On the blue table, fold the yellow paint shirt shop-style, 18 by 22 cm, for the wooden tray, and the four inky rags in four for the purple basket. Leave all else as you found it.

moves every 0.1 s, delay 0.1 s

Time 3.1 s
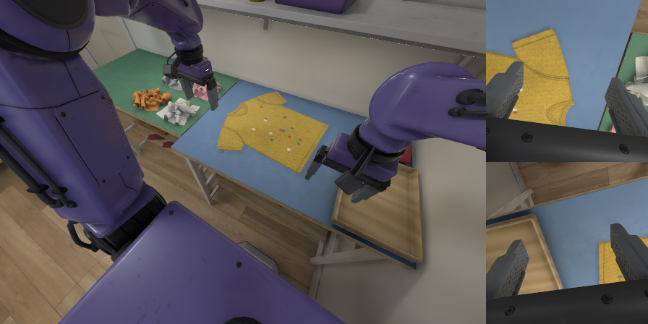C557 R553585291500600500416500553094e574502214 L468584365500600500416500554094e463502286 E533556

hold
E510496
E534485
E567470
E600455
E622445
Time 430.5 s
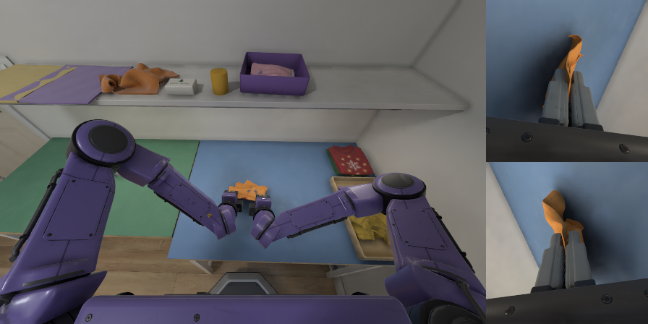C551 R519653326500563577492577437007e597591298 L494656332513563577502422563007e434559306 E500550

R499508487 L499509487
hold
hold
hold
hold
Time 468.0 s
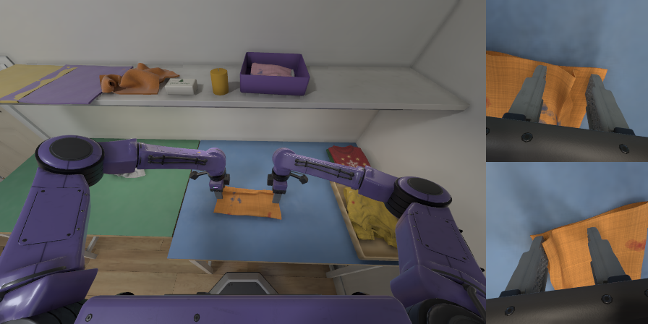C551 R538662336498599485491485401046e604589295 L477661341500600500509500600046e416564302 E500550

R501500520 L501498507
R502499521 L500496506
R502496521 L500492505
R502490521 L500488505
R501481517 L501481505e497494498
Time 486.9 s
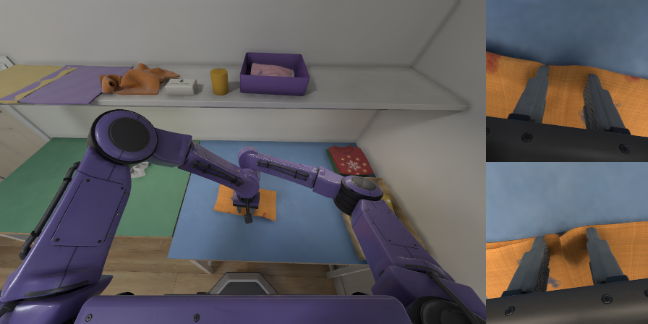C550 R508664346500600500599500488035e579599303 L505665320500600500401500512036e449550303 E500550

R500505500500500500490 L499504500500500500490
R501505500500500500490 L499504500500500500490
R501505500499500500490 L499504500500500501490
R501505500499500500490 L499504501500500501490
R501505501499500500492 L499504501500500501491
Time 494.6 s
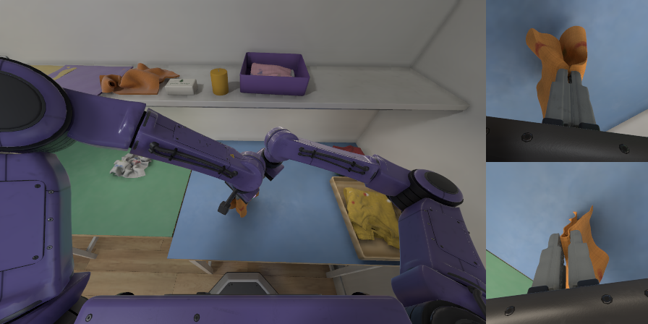C551 R517629338477596517566528430011e606582295 L497628320486596525433472569002e438527290 E500550

R505498505506518506500 L495499516506517505500
R504499505507517505500 L496499516507517504500
R504500505508517504500e507503494 L498500516508517504500e495502502
R504500506509517503500e504504496 L498500517509517503500e494503502
R504501506509517503500 L498501518510517503500e494503502
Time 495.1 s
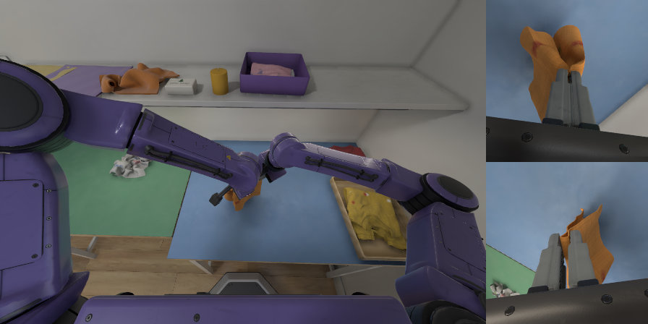C551 R518628340476592531545538419010e609583292 L496628327488592537453462579002e437527291 E500550

R504501507510517502500 L498501518510516502500e493503502
R503501506510517502500 L499501519510516502500e493504503
R503501506510517502500 L499501520510516502500
R503502506509517502500 L499502521510517502500
R504503506509517503500 L500503521509517502500
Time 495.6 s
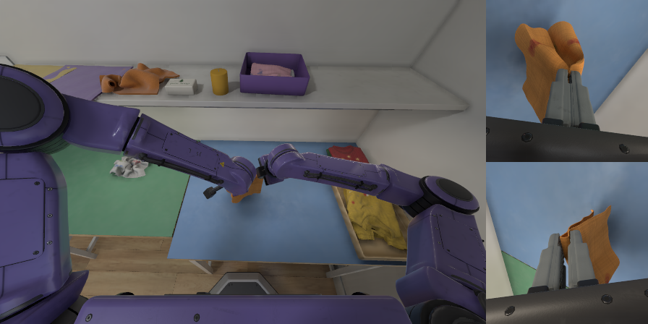C551 R520629343482586548524551417010e609584292 L495629335495586551473449582002e434529292 E500550

R504504506509517502500 L500503522509516502500
R504504506510517503500 L501503522509516502500
R503504506510517502500e492508505 L501504523510516502500
R503504506509516502500 L501504522510516503500
R502504505508514502500 L501504519508514502500
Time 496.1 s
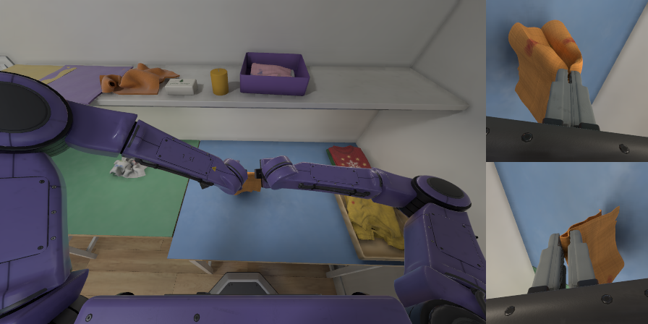C551 R521630345492579561502562421010e607586293 L495630344505579562493439579002e430533294 E500550

R502503504506511501500 L500503515506511502500
R501502502504507501500 L500502509504507501500
R501501501
hold
hold
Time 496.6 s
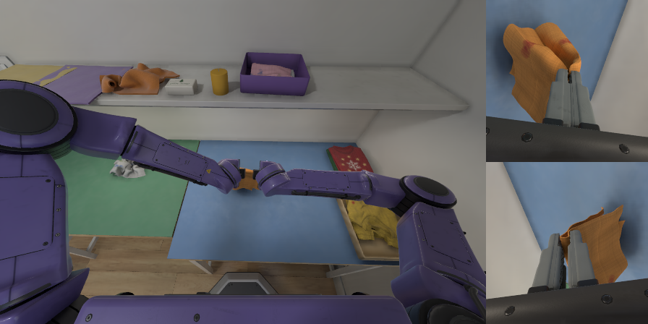C551 R522631346499574567492567426010e605587295 L496631349512574566504433574002e429535295 E500550

hold
hold
hold
hold
hold
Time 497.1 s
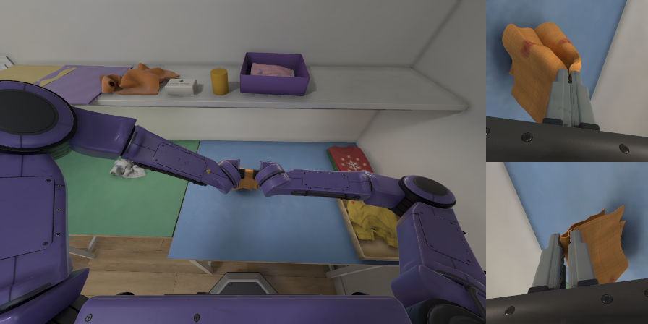C551 R522631346499574567491567426010e605587295 L496631349512574566504433574002e429535295 E500550

hold
hold
hold
hold
R500501499500501503500 L499499500500500503500e501500500
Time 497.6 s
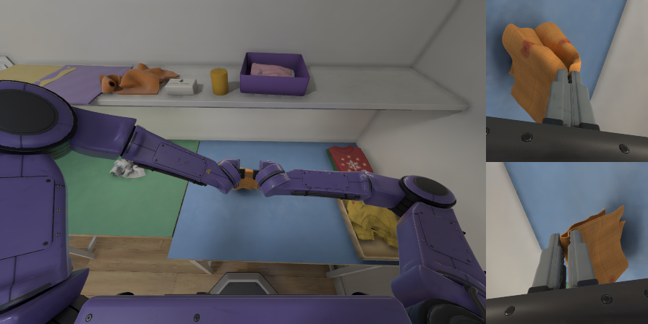C551 R522631346499574567491567426010e605587295 L496631349512574566504433574002e429535295 E500550

R499502499499501506500 L498497501499501506500
R497504498499502510500 L497494501499503510500
R496504498499503513500 L497492501499504514500
R494505497499504515500 L496491501499504516500
R493505497499504516500 L496490501499504517500
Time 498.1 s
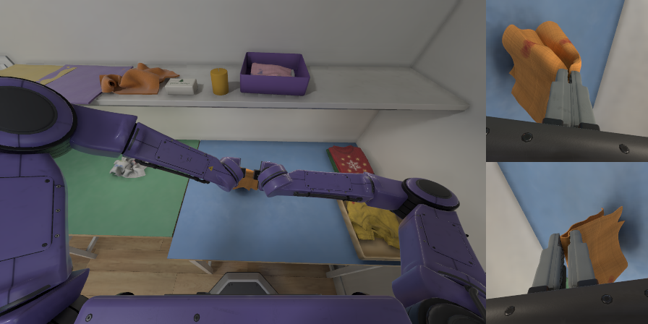C551 R521632346493574566482565426010e607588292 L495629349505576565514435575002e433532294 E500550

R492505497498504517500e509510490 L496490501499504517500
R492504497498504517500e508510490 L496490501498504517500
R491503497498504517500e509509490 L496490501498504517500
R491502497499504517500e508509490 L496490501498504517500
R490502497499503517500 L496489501499504517500
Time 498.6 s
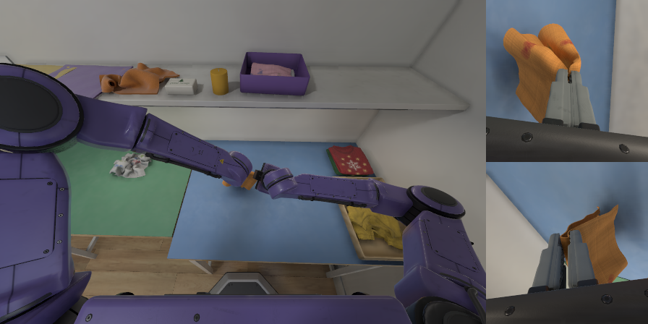C551 R517634345480573565464557426010e610592289 L493625349491577563532442575002e439528291 E500550

R489502497499503517500 L496489501499505517500
R489502497499504517500 L496489501499505517500
R488501497499504517500 L496489501498505517500
R487501497499504517500 L496489502499504517500
R486501497499504517500 L496489502499504517500e514499498
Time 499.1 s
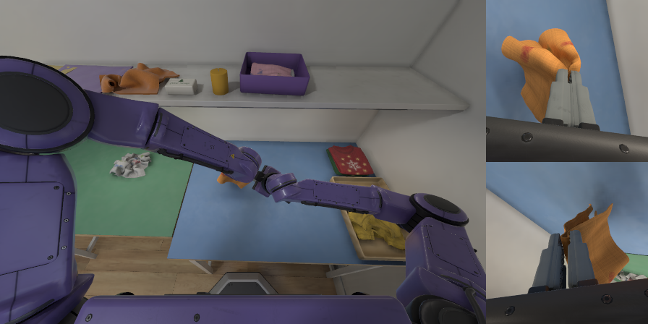C551 R513635344466567566447544428010e612595286 L491621350476574563551455573002e446526289 E500550

R485501497499504517500 L496489502499504517500
R485500498499503517500 L496489502498504517500
R485499498499503517500 L496489501498504517500
R485498498499504517500e499515493 L496488501499504517500
R485497498499504517500e498516493 L496488501499505517500
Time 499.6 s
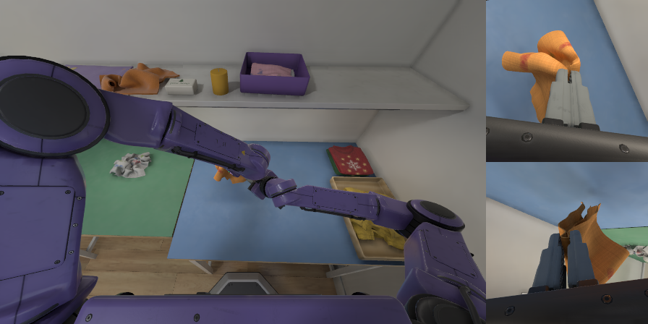C551 R507635343455559567434529430010e612600284 L490616350463568563564470570002e451526288 E500550

R484496498499504517500 L496488502499505517500
R483495499499504517500 L496488502499505517500
R483495499499504516500 L496488502499504517500
R483494499499504516500 L497488502499504517500
R483494499499504516500 L497489502498504517500e512502498
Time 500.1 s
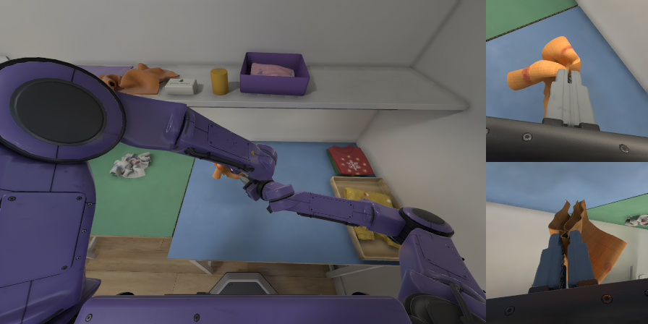C551 R500633343446548569426512434010e610606282 L488612351452559565574487566002e457525287 E500550

R485495499500503514500 L498490501499504515500e509502499
R488496499500502511500 L498492501499503511500e506502499
R493497499
hold
hold
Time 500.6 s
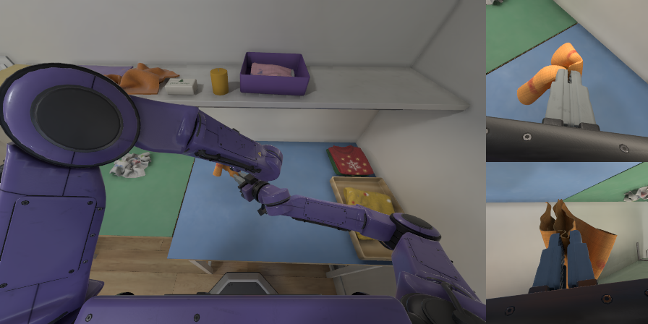C551 R496632342442541570423501436009e608610281 L488609352447553566577499563002e460526286 E500550

L500499500500500501500
R500500500
hold
hold
hold
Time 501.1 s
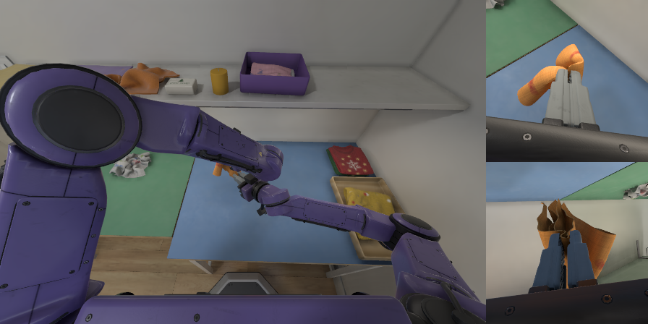C551 R496631342442541570423500436009e608610281 L488608352446553566577500563002e460526286 E500550

hold
hold
hold
R501499499498500499500 L500500500498500498500
R502498497496501497500 L500500500496500497500
R504496495493501495500 L499500500493500494500
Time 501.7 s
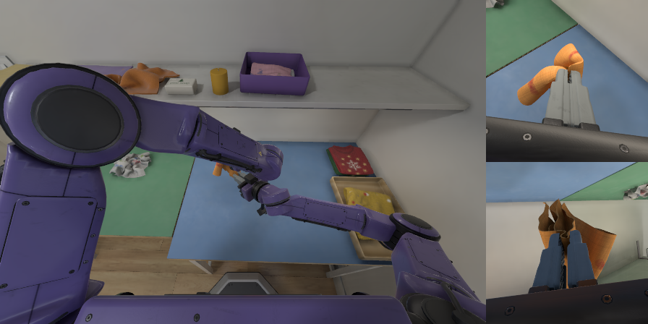C551 R496631342443543570423500437009e608610281 L488609352447555564577500563002e459526286 E500550

R505494493490500493500 L499500500490500493500
R506493492489500491500 L499500500489500491500
R506492491488500490500 L500500500488500491500
R506492491488500490500 L500500501488501491500
R506491491488500490500 L500499500488500491500
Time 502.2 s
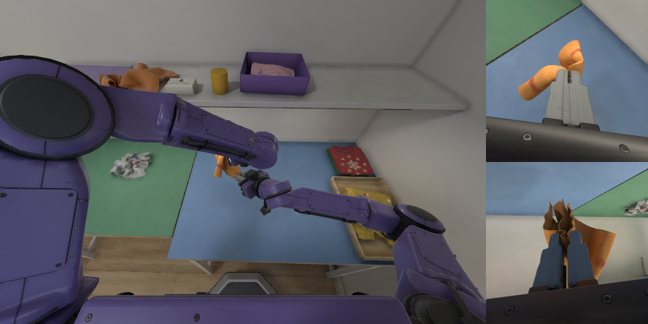C551 R499628339449560562422500437009e608603286 L488609352455571555577500563002e450526289 E500550

R506490492488500490500 L500499500488500490500
R505490492488500491500 L500499500489500491500
R505491494490500492500e493488511 L500499500491500492500
R504493495492500494500 L500499500493500494500
hold
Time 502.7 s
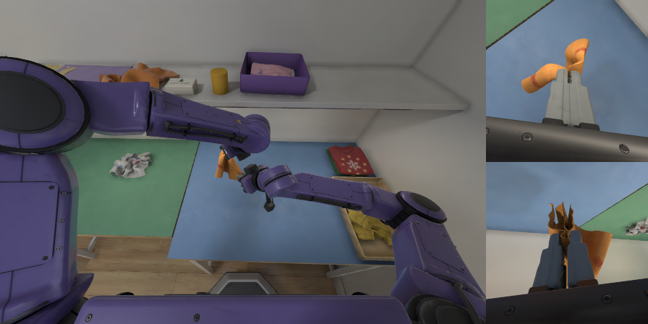C551 R501625336457573553422500437009e606597291 L488608352464582544577500563002e442527291 E500550

hold
R500499499499500499500
R500500500
R500500500
hold
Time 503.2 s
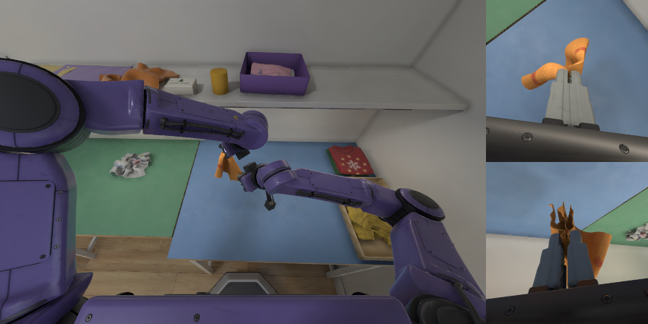C551 R501624336458574552422499437009e605597291 L488608352464583544577500563002e441527291 E500550

hold
hold
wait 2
R500500500500500500540
R500500500500500500540
R500500500500500500540
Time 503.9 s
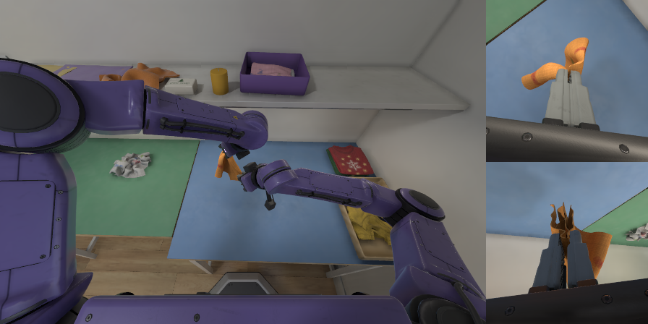C551 R501624336458574552422499437045e605597291 L488608352464582544577500563002e441527291 E500550

R500500500500500500521 L500500499499501500500
hold
hold
L500500500500500500500
hold
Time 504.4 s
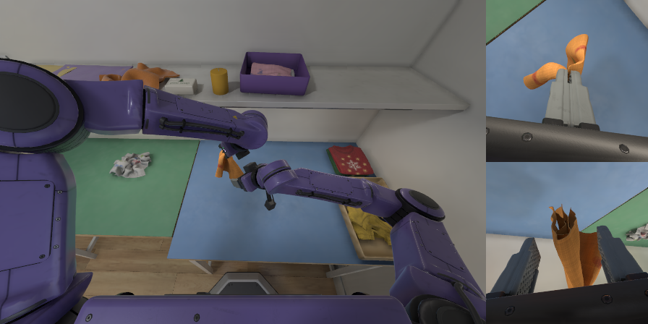C551 R501625336458574552422499437066e605597291 L488608352464583543578500563002e441527291 E500550

R500501501
R499502502
R499504504
R498506506
R498508507
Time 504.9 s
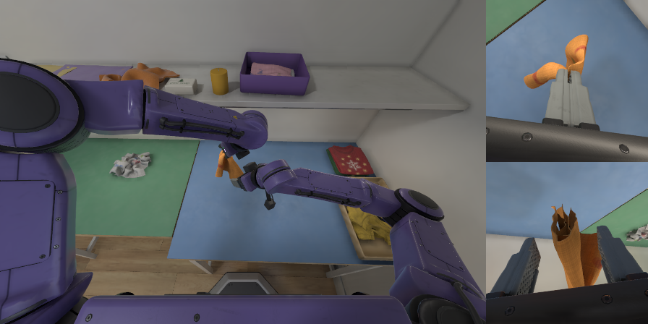C551 R501626337458574552422499437066e605597291 L488608352464583543578500563002e441527291 E500550

R496510508
R496511508
R495510507
R496508505
R498505504
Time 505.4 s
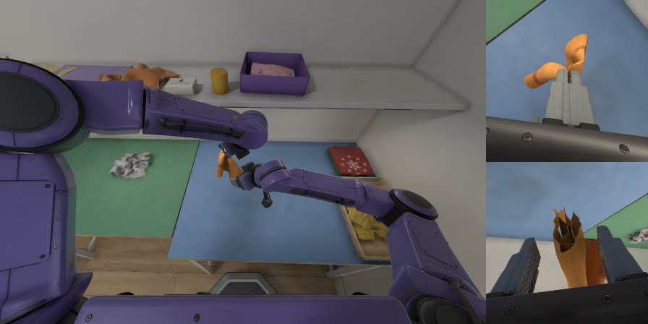C551 R499630340458575552422499437066e603598292 L488608352464583543578500563002e441527291 E500550

R499502502
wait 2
R498501500
R496503501
R495504502
R496504502
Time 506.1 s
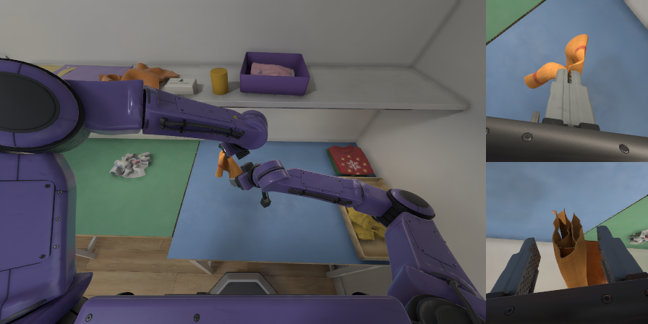C551 R498631341458574552422500437066e602599293 L488608352464583543578500563002e441527291 E500550

hold
hold
hold
hold
R500500500500500500460
R500500500500500500460
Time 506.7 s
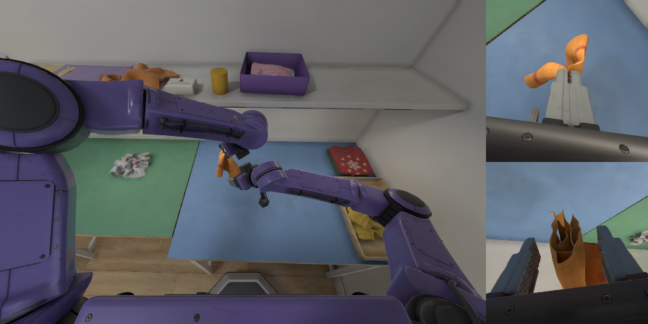C551 R497631341458574552422499437066e602599293 L488608352464583543578500563002e441527291 E500550

R500500500500500500460
R500500500500500500490
R500500500500500500491
R500500500500500500492
hold
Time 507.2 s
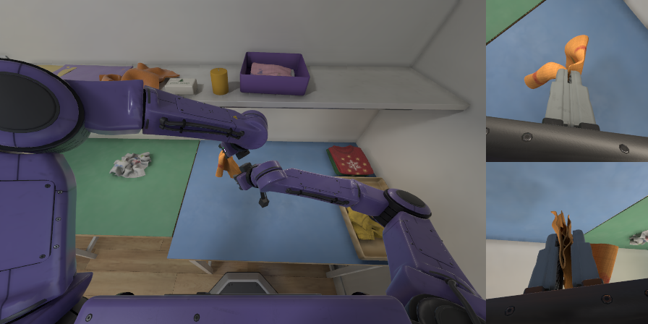C551 R497632341458574552422499437008e602599293 L488608352464583543578500563002e441527291 E500550

hold
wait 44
R503501500501499497500 L501502499501498497500
R507503501502497495500 L501504498502497494500
R511504502504495491500e503498499 L502506498503495491500e490501501
R514506503505494488500 L503508497504494488500e487501501
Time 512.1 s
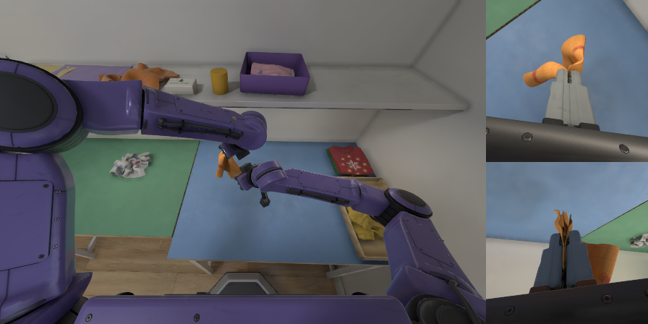C551 R499632342461575552425506435008e602599293 L488610351468584544575494566002e439527291 E500550

R516506503505493486500 L504509497505492486500e487501501
R517505504505493485500 L504510496506492485500e487500499
R517504504505492485500 L504510496506492485500e488500499
R517503505506492485500 L504510496506492485500
R516502505506492485500 L504510497506492485500
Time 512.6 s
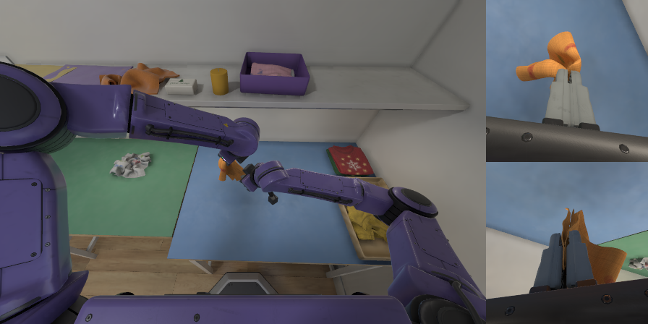C551 R506635343471578555435526428008e603596293 L490614350480585548564474572002e435528291 E500550

R516501505506493485500 L504510497506492485500
R515500506506493485500 L503509497506492485500
R515500506506493485500 L504509496505492485500
R514499506506493485500 L504509497506492485500
R514499506506492486500e501496501 L504509497506491485500e491502500
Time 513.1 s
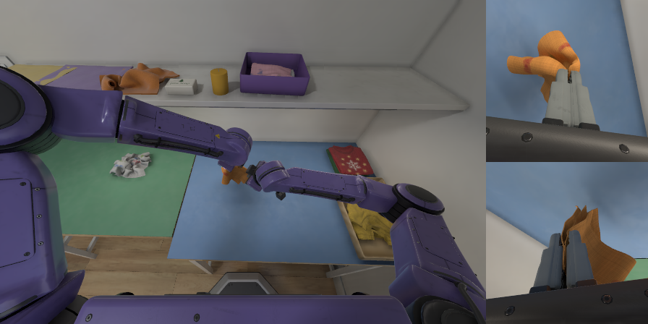C551 R512635346481579559450544425008e604593293 L491618349492584554548456576002e431527290 E500550

R513499506505492486500e500496501 L503509497506491485500
R512499506505492485500e498497502 L503509497506492484500
R511499506506493485500 L504509497506492484500
R510498505506493485500 L503509497506492484500
R509497505506493486500 L503509497506492485500
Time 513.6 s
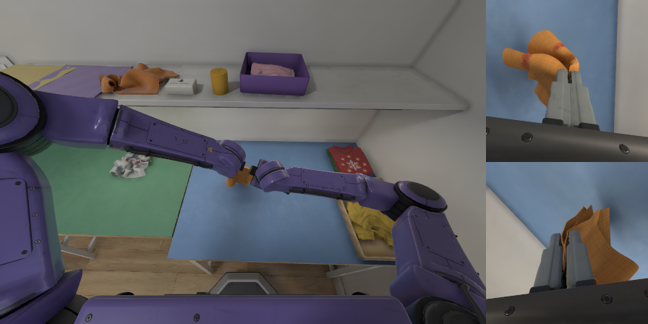C551 R517634348490577563468558425008e604591294 L493621348503579561528441576002e428528290 E500550

R509496506506493485500 L503509497506492485500
R508495506506492485500 L504509497506492485500
R508495506506493486500 L503508497505492485500
R506495505505494488500 L503506498505493487500
R504496504504495491500e499499501 L502505498504495490500
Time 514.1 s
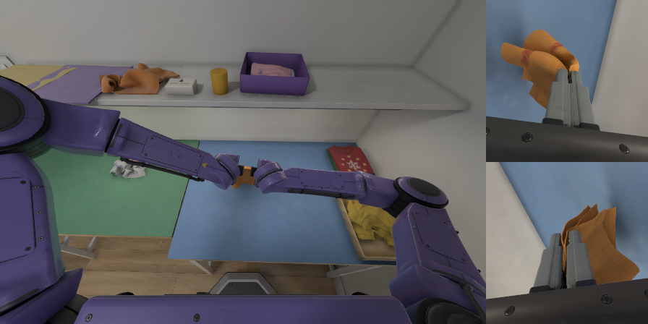C551 R520633350497573568486568428008e603589295 L494624347511574567509433573002e425531292 E500550

R502497502502497494500
L501502499501498497500
L500501499
R500500500
hold
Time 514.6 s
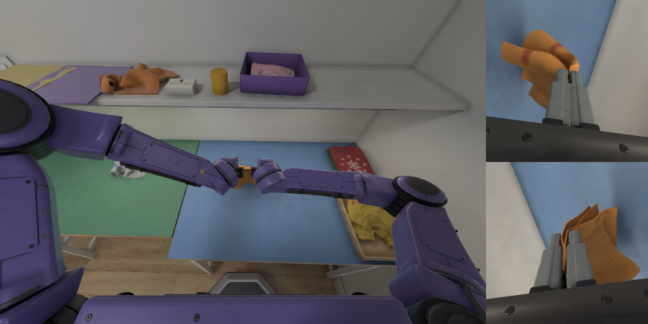C551 R520632351499572570492569428008e603589296 L494625347512572569503431572002e425533293 E500550

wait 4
R501500506501500500500 L500500507501500500500
R502501514502500500500 L501501514502500500500
R503503524503500500500 L502504524503500500500
R503507531504500500500e495504502 L502507530504500500500
R503513531506500499500e495508501 L503514529506500500500
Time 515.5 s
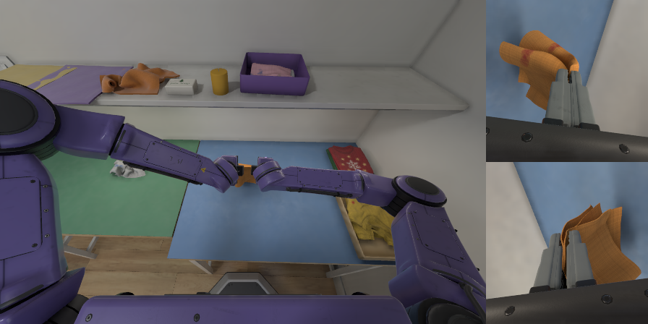C551 R521633357499570572491571430008e602589296 L495626353512570570503429570002e426535294 E500550

R503520527508500499500e495512500 L502521525508500500500
R502527519509500499500e496515498 L501528517509500499500
R501530510509500500500 L500532509509500499500
R500527496507500500500 L500529495507500499500
R499522482506500500500 L499523481506500499500
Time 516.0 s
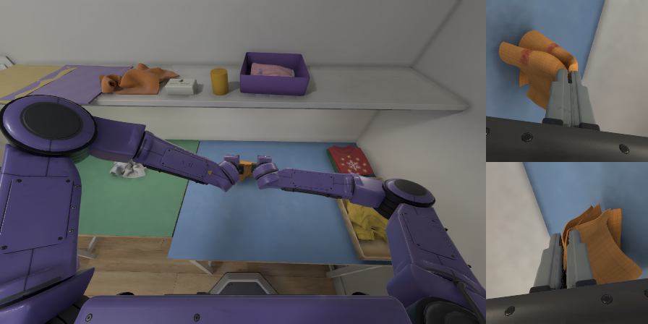C551 R522642364500563578492578438008e600594295 L495636359512563577503422563002e429545301 E500550

R498515471 L498516470
R497511466503500500500e504514492 L497512465503500500500e498510503
R497511464502500500500 L497511464e499510503
R497513464 L497513464
R497514465 L497514465501499500500
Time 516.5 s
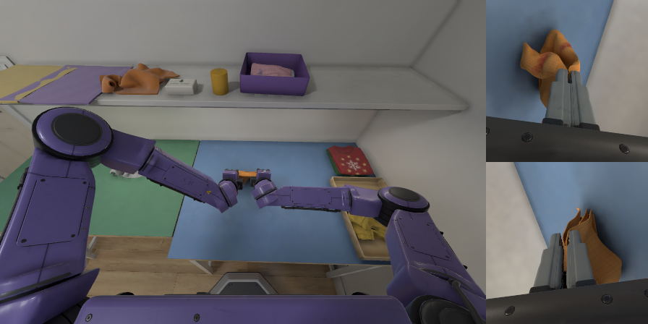C551 R521648353500559581492581441008e602599293 L494642348513559580502420559002e429549302 E500550

R497515465 L497515465
R497515465 L497516464
R497516465 L497516465
R497516465e498518491 L496517465
R497517466e497519490 L497516467
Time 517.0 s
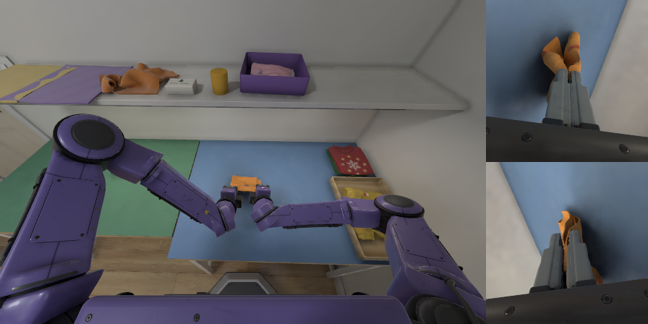C551 R520654339500559581492581442008e601605290 L493648334512559580502419559002e432555305 E500550

R497514472 L497514471
R498511478 L498511478
R499507487 L498507486
R499504493
hold
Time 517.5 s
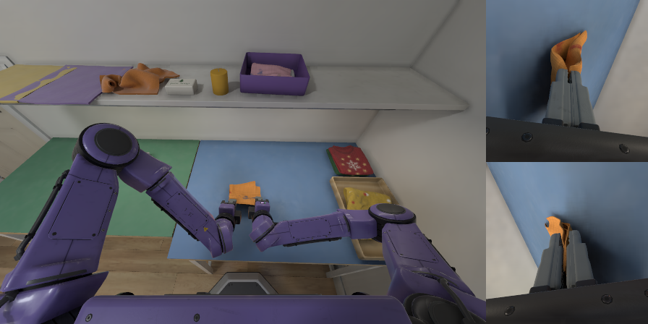C551 R519659329500559581492581442008e601610288 L492653324512559580502419559002e434560306 E500550

hold
hold
R500493502 L500493502499500500500e494496498
R500485504498500500500 L501485504498500500500
R500474507496500500500 L500475507496501500500
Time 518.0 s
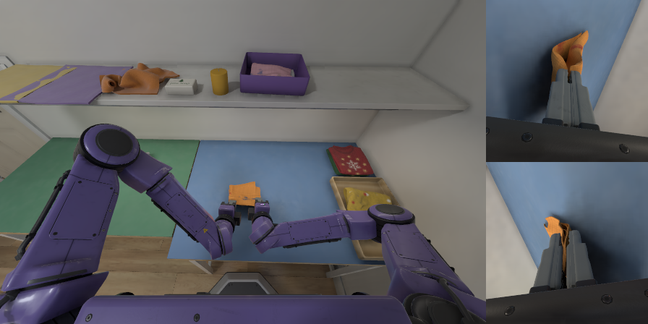C551 R519656330500559580492580441008e601609288 L492650324512560579502420560002e433558305 E500550

R499468509495500500500 L500468510495501500500
R499466512494500501500 L500463513494501502500
R498467514494500504500e504485505 L499462516494501504500
R498469518494501506500e505486504 L499463519494502506500
R497471520495502508500 L498464522495502508500
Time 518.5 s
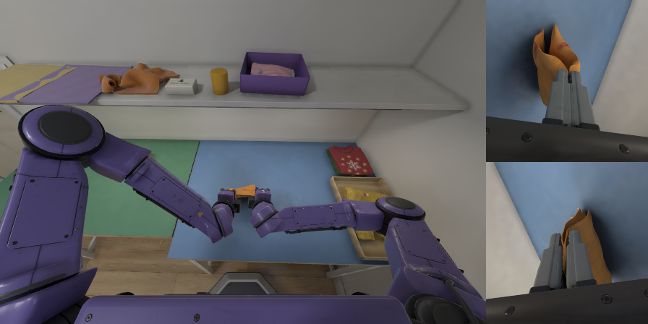C551 R518644334499565576489575435008e603603290 L492638329511566575506425565002e426544300 E500550

R495473522495502509500 L498465524495502509500
R494476521495502510500 L497466525495503510500e491475483
R493482517495502512500 L497470523495503512500e496479486
R492489512495503513500 L498475519495504514500
R491496506496503515500 L499480513496504515500
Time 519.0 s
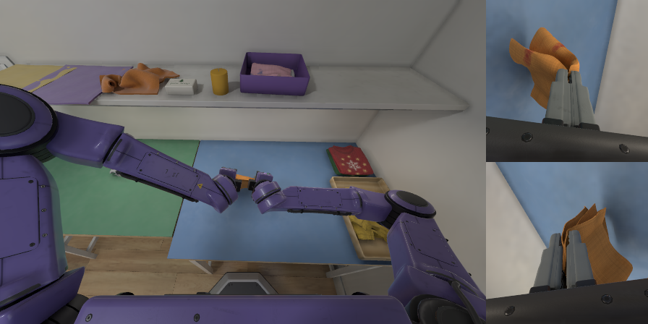C551 R515636342490570571475567430008e604599292 L491624339502572569521432570002e423534293 E500550

R491499503497504516500 L499484509496505516500
R491503501497504516500e506507493 L499488506497505516500
R491504500498504516500e505509492 L499490505497505517500
R490504500498504516500e505509492 L499492504497505517500
R490503500498504517500e505508492 L499492504497504517500
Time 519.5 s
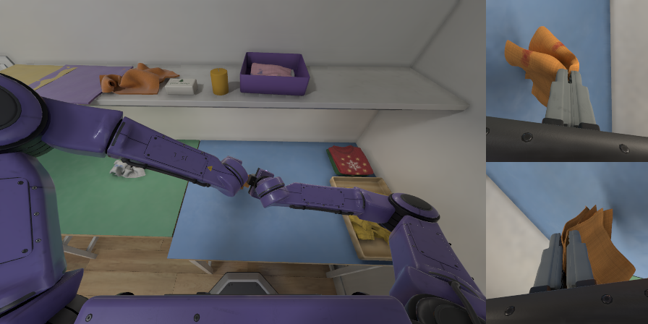C551 R512637343480569569459558430008e606601289 L490620342491575566539441571002e429529291 E500550

R489502500498504517500 L499492504498504517500
R489501500498504517500 L499491505498505517500
R488500500498504516500 L499490505498505516500
R487499501498504516500 L499490505497505516500
R486499501498504516500 L499490505497505517500
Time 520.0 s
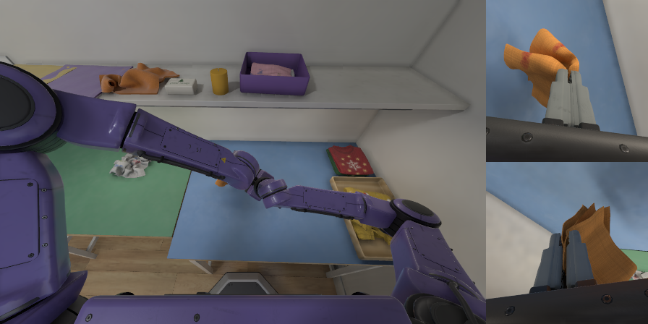C551 R507637343467565568442543431008e607603287 L490616344477573564557456570002e436527290 E500550

R486498501498504517500 L499490505497505517500e515499500
R486497501498504517500 L499489505498505517500
R485498501497504517500 L499489506498505517500
R485497501498504516500e496512495 L499489506498505517500
R484497501498504516500e495513495 L499489506497505517500
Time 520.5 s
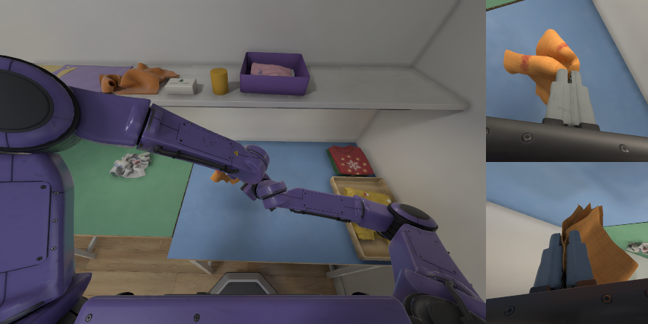C551 R501636343458560568431527433008e606607286 L489612346466569564569472567002e443526290 E500550

R485495501498504516500e495513494 L499489505497505516500
R485495501498504516500 L499489505498505516500
R484493502498505517500 L499489505498505517500
R484492502498504516500 L499489505498504516500
R486493502498504514500 L499491505498504514500
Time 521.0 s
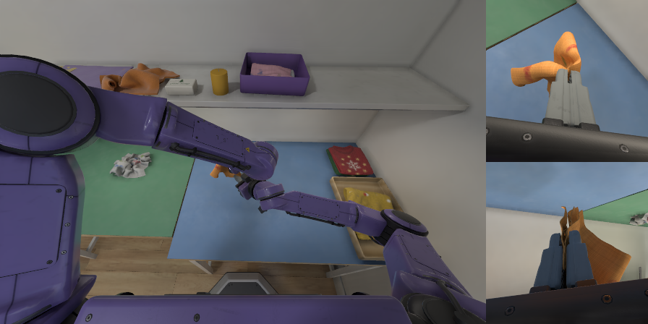C551 R495634344450551570422509438008e603612284 L489608348455562564578491562002e449526289 E500550

R490494502499503510500 L500493504498503511500e508503500
R493496501500502507500
L500498501
hold
hold
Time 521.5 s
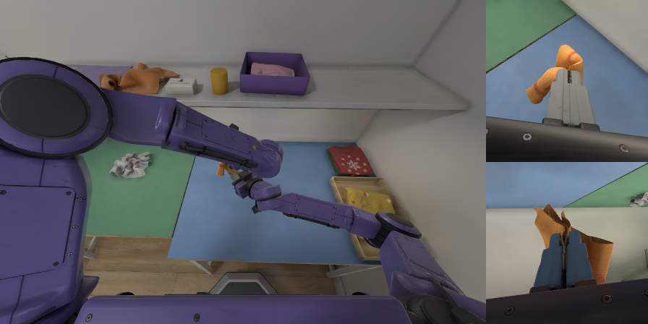C551 R492632344447547571420501440008e602614283 L489606349451559564580500561002e451526289 E500550

hold
hold
hold
hold
hold
